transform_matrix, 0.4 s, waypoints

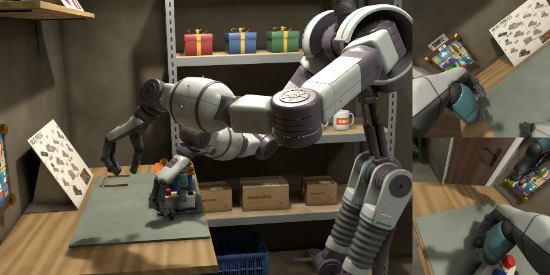R 661 108 55, 1 0 -100, 86 51 0, 41, tips 21 27 153, 34 88 155, 9 88 155. L 796 192 217, 0 0 -100, -99 10 0, 28, tips 21 -34 153, 34 -82 155, 10 -82 155. Base. Camera 656 1652 623, -7 -97 -22, -100 8 -3
right matrix: -0.509 0.861 0.005 0.661 0.861 0.509 -0.002 0.108 -0.004 0.003 -1.000 0.055; gripper: 0.041; thumb: 0.021 0.027 0.153; index: 0.034 0.088 0.155; middle: 0.009 0.088 0.155
left matrix: -0.105 -0.994 0.005 0.796 -0.994 0.105 0.004 0.192 -0.004 -0.004 -1.000 0.217; gripper: 0.028; thumb: 0.021 -0.034 0.153; index: 0.034 -0.082 0.155; middle: 0.010 -0.082 0.155
base: 0.000 0.000 0.000

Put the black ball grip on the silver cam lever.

right matrix: -0.509 0.861 0.008 0.661 0.861 0.509 -0.001 0.109 -0.005 0.007 -1.000 0.040
left matrix: -0.105 -0.994 0.005 0.796 -0.994 0.105 0.004 0.192 -0.004 -0.005 -1.000 0.218
